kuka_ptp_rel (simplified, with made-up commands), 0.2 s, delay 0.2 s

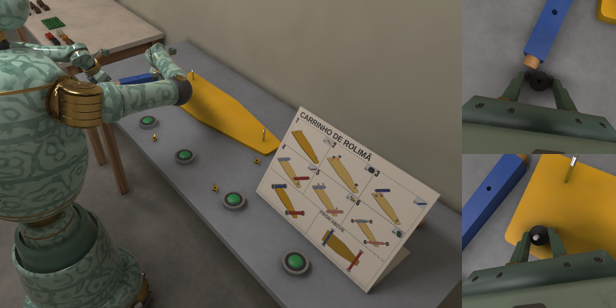R joints 82 22 -80 76 -148 79 20, 667 -102 832, 44 11 -89, 24 -97 0, 34. L joints 76 39 -81 105 -151 79 20, 562 125 817, 41 -21 -89, -45 -89 0, 54. Torso joints 252. Base. Camera -435 -895 1648, 67 31 -67, 42 -91 1

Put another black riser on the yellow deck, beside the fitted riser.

R: GRIP(0.0)
L: PTP_REL {A1 -0.33, A2 0.25, A3 0.25, A4 0.34, A5 -0.07, A6 -0.42, A7 0.30}
L: GRIP(25.4)
